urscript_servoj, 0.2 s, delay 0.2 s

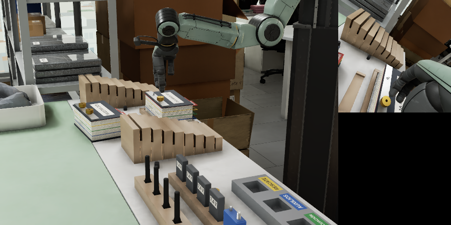R joints 44 25 79 -37 -109 91, 380 -456 157, 1 3 -100, -83 -55 -2, 46, tips 19 23 149, 30 89 150, 9 88 150, -13 49 80. Torso joints 785. Base. Camera 1785 358 583, -83 -46 -31, -48 87 -1
servoj([0.7709, 0.4293, 1.3788, -0.6446, -1.9047, 1.5921])
rq_move(153)
set_thumb([0.019, 0.023, 0.149])
set_index([0.030, 0.089, 0.150])
set_middle([0.009, 0.088, 0.150])
set_ring([-0.013, 0.049, 0.080])
set_torso([0.785])
set_base([0.000, 0.000, 0.0000])

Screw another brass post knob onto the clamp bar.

servoj([0.7071, 0.3669, 1.5031, -0.6186, -1.8349, 1.3625])
rq_move(152)
set_thumb([0.019, 0.024, 0.148])
set_index([0.031, 0.089, 0.150])
set_base([0.000, 0.000, 0.0003])
